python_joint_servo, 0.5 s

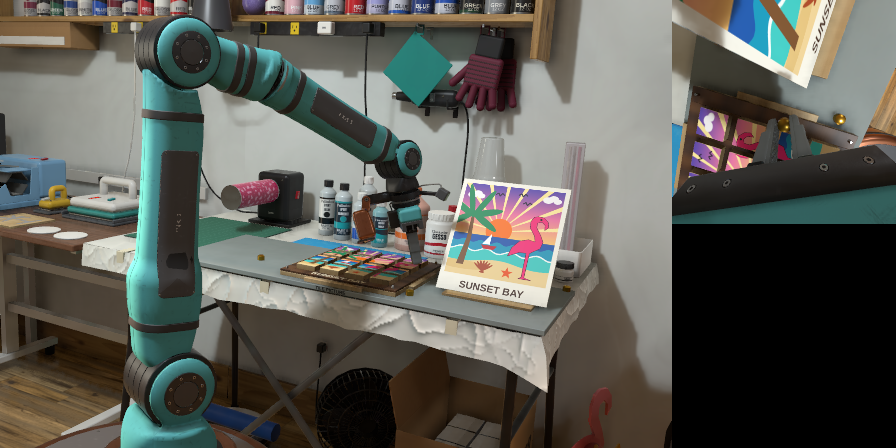R joints 1 -4 119 -10 53 -140, 630 -42 80, 20 -15 -97, -58 -82 1, 17. Camera -438 -1140 440, 59 78 -19, 80 -60 5
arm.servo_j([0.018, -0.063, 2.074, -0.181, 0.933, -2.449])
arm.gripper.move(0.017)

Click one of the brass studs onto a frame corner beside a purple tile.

arm.servo_j([-0.109, 0.115, 1.878, -0.163, 0.944, -2.489])
arm.gripper.move(0.008)
